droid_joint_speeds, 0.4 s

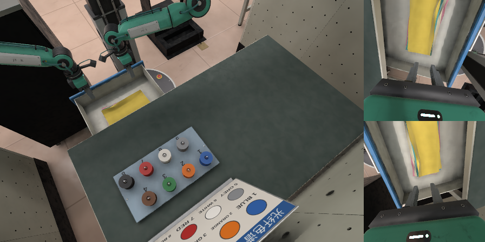R joints 11 63 -82 122 6 -59 -7, 237 -293 842, 21 1 -98, 98 0 21, 32. L joints 38 6 -111 102 22 -87 22, 235 -74 843, 21 0 -98, -98 0 -21, 32. Torso joints 875. Base. Camera 911 -200 1610, -36 22 -91, 56 83 -2

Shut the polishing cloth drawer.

[-0.13, -0.12, -0.04, 0.06, -0.12, -0.18, 0.10, 0.78, 0.05, 0.26, 0.11, 0.23, 0.05, 0.00, 0.07, 0.71, 0.000, 0.000, 0.000, 0.000]
